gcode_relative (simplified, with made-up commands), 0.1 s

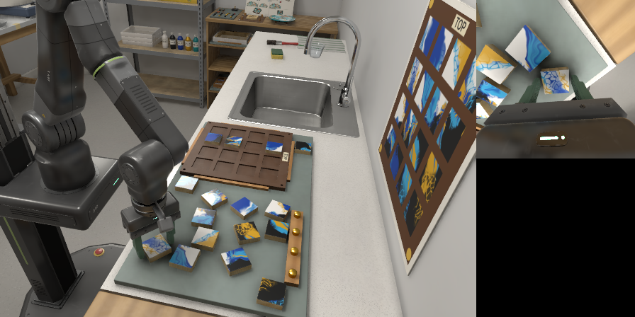R 433 -242 35, -1 0 -100, -68 -73 0, 63. Base. Camera 676 -714 642, -11 81 -58, 98 17 5

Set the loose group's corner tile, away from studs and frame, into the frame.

G91 G1 X0.0 Y0.0 Z0.0 A0.0 B0.0 C0.0 S39.7
